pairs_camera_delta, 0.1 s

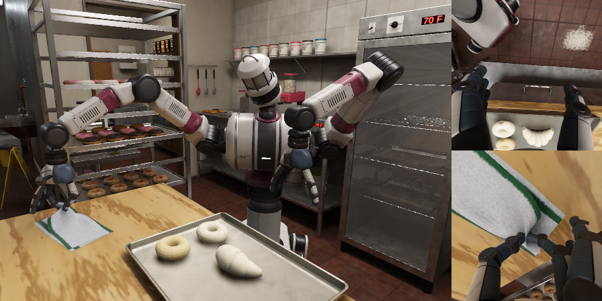R -520 179 946, -3 97 24, -100 -2 -4, 0, tips 0 -10 143, 23 78 145, 0 6 143, -23 78 145. L 215 130 924, 0 97 24, 61 19 -77, 126, tips 0 76 145, 23 -74 147, 0 -74 147, -23 -74 147. Camera 1350, 0 -97 -24

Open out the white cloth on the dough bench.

R: position x=+1 y=-2 z=+1 rotation rx=-0.1 ry=-2.6 rz=+0.1 thumb thumb_x=+0 thumb_y=+19 thumb_z=-10 index index_x=+0 index_y=+0 index_z=+0 middle middle_x=+0 middle_y=-26 middle_z=-15 ring ring_x=+0 ring_y=+0 ring_z=+0 | L: position x=+0 y=+0 z=+0
